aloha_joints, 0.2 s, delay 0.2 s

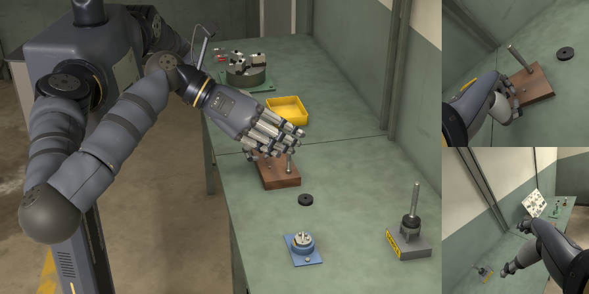R joints 73 70 -45 138 -130 87 -54, 509 -250 506, 63 50 -60, 64 -76 3, 96, tips 15 -12 123, 21 106 124, 4 106 125, -13 107 122, -28 104 102. L joints 1 58 -46 126 -4 -79 94, 379 303 57, 6 3 -100, -86 -51 -6, 6, tips 17 -32 106, 18 -62 108, 7 -44 74, -10 -40 66, -22 -39 60. Torso joints 862. Base. Camera 634 -1154 1023, -21 82 -53, 97 22 -5
[0.020, 1.010, -0.808, 2.193, -0.066, -1.386, 1.635, 0.06, 0.017, -0.032, 0.106, 0.018, -0.062, 0.108, 0.007, -0.044, 0.074, -0.010, -0.040, 0.066, -0.022, -0.039, 0.060, 1.272, 1.224, -0.789, 2.401, -2.273, 1.511, -0.948, 1.00, 0.015, -0.012, 0.123, 0.021, 0.106, 0.124, 0.004, 0.106, 0.125, -0.013, 0.107, 0.122, -0.028, 0.104, 0.102, 0.862, 0.000, 0.000, 0.000]

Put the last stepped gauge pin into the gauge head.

[0.077, 0.918, -0.810, 2.093, -0.070, -1.398, 1.600, 0.06, 0.017, -0.032, 0.107, 0.017, -0.062, 0.108, 0.006, -0.044, 0.074, -0.010, -0.040, 0.066, -0.021, -0.039, 0.060, 1.274, 1.224, -0.788, 2.404, -2.272, 1.514, -0.946, 1.00, 0.015, -0.012, 0.123, 0.021, 0.106, 0.124, 0.004, 0.106, 0.125, -0.013, 0.107, 0.122, -0.028, 0.104, 0.102, 0.862, 0.000, 0.000, 0.000]
